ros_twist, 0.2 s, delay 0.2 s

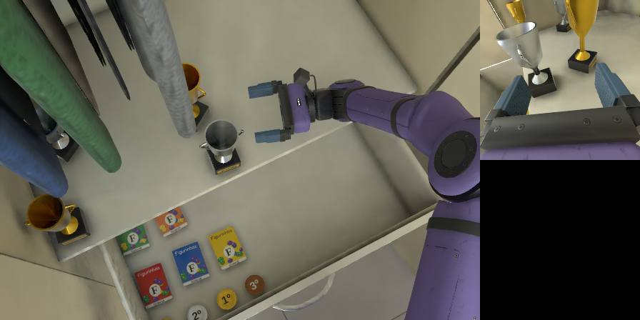R 547 -668 898, 90 43 -10, 43 -90 0, 94. Camera 454 -262 1791, 10 -31 -94, -95 -31 0

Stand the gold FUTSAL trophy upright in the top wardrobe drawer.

twist: {linear: {x: 0.149, y: -0.016, z: -0.032}, angular: {x: 0.01, y: 0.02, z: 0.02}}
gripper: {position: 0.094}
